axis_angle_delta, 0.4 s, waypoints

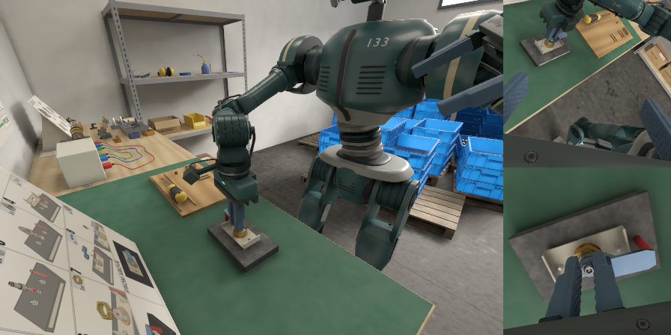R 491 -13 66, 0 -2 -100, -12 -99 2, 13. L 284 230 350, 34 -77 -55, -75 -57 34, 110. Base. Camera 716 337 388, -56 -72 -42, -78 63 -3

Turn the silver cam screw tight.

right position: 0.0 0.4 0.2; rotation: -0.01 0.02 1.00 28.5
base: 0.0 0.0 0.0
